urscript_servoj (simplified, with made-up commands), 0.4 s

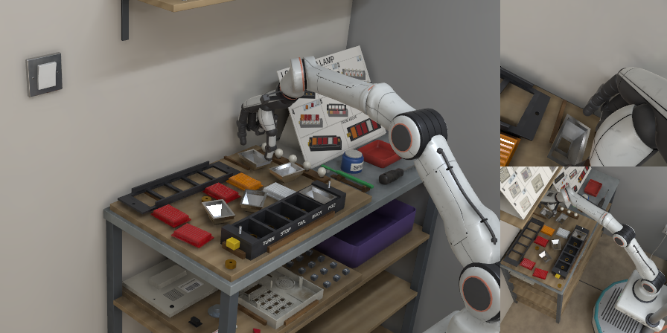R joints 10 45 50 -9 55 -23, 880 -104 83, 1 1 -100, 100 -7 1, 59, tips 21 11 177, 21 122 178, 9 62 105, -14 57 94, -30 55 85. Torso joints 384. Camera -462 1258 969, 63 -63 -45, -68 -73 7
servoj([0.1714, 0.7879, 0.8812, -0.1601, 0.9563, -0.3961])
rq_move(144)
set_thumb([0.021, 0.011, 0.177])
set_index([0.021, 0.122, 0.178])
set_middle([0.009, 0.062, 0.105])
set_ring([-0.014, 0.057, 0.094])
set_little([-0.030, 0.055, 0.085])
set_torso([0.384])

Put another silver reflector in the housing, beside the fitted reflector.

servoj([0.1680, 0.7776, 0.9323, -0.1548, 0.8955, -0.3662])
set_little([-0.030, 0.056, 0.084])
